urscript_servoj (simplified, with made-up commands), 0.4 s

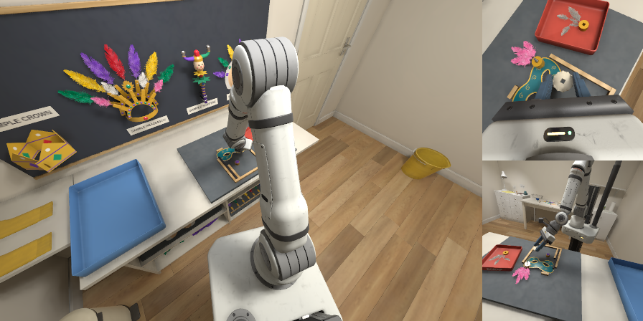R joints -6 28 127 -103 24 -43, 588 -30 97, 52 -34 -78, -54 -84 0, 40. Torso joints 481. Camera -3 132 708, 62 -15 -77, -24 -97 0
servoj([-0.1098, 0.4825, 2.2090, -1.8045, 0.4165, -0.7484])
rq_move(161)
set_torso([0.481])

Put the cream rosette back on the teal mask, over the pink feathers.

servoj([-0.1333, 0.6023, 1.9580, -1.4732, 0.4248, -1.0745])
rq_move(175)
